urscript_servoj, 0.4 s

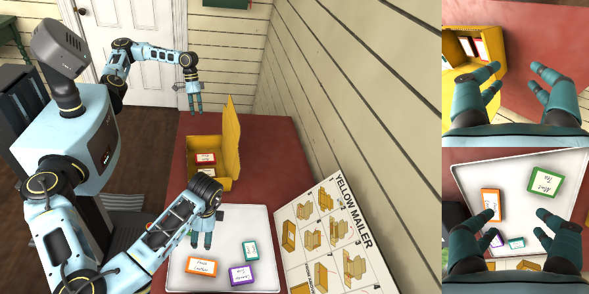R joints 86 58 -78 112 91 -98 -32, 444 -228 891, 1 1 -100, 9 100 1, 65, tips 18 -41 131, 19 40 131, -19 41 131, -19 -40 131. L joints 61 102 -54 121 116 -75 -64, 385 344 921, 19 -38 -91, -8 91 -40, 46, tips 18 31 131, 19 -31 131, -19 -31 131, -19 31 131. Torso joints 581. Base. Camera 442 -581 1594, 5 72 -69, 100 0 8
servoj([1.4990, 1.0189, -1.3528, 1.9491, 1.5946, -1.7133, -0.5529]) # right
rq_move(107) # right
set_thumb([0.018, -0.041, 0.131]) # right
set_index([0.019, 0.040, 0.131]) # right
set_middle([-0.019, 0.041, 0.131]) # right
set_ring([-0.019, -0.040, 0.131]) # right
servoj([1.0673, 1.7785, -0.9485, 2.1097, 2.0196, -1.3082, -1.1144]) # left
rq_move(150) # left
set_thumb([0.018, 0.031, 0.131]) # left
set_index([0.019, -0.031, 0.131]) # left
set_middle([-0.019, -0.031, 0.131]) # left
set_ring([-0.019, 0.031, 0.131]) # left
set_torso([0.581])
set_base([0.000, 0.000, 0.0000])

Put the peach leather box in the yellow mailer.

servoj([1.4363, 1.1767, -1.3677, 1.9381, 1.5471, -1.6568, -0.6588]) # right
set_middle([-0.019, 0.040, 0.131]) # right
set_ring([-0.019, -0.041, 0.131]) # right
servoj([1.0626, 1.7777, -0.9501, 2.1098, 2.0155, -1.3044, -1.1148]) # left
set_torso([0.582])
set_base([0.000, 0.000, -0.0002])
